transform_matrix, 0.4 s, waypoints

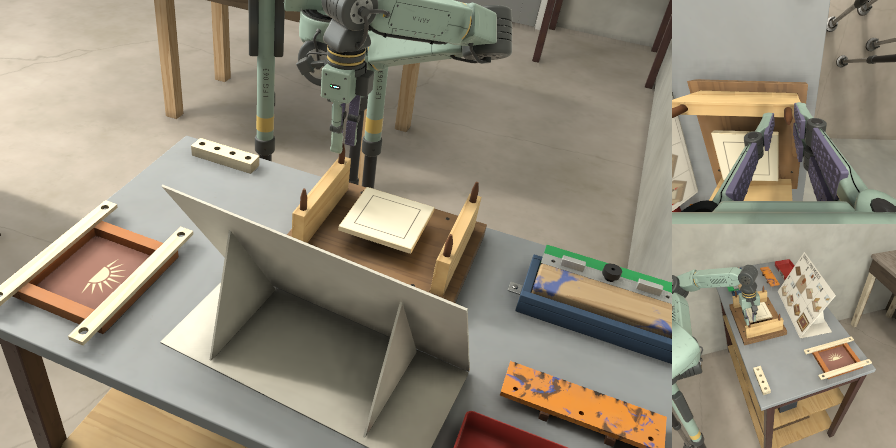R 587 -9 150, 1 1 -100, -89 46 -1, 24. Base. Camera 1633 -150 792, -78 11 -62, 9 99 6
matrix: -0.462 -0.887 0.012 0.587 -0.887 0.462 0.009 -0.009 -0.014 -0.006 -1.000 0.150; gripper: 0.024
base: 0.000 0.000 0.000

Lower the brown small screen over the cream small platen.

matrix: -0.186 -0.982 0.014 0.631 -0.982 0.187 0.012 -0.074 -0.014 -0.011 -1.000 0.161; gripper: 0.042
base: -0.001 0.000 0.000
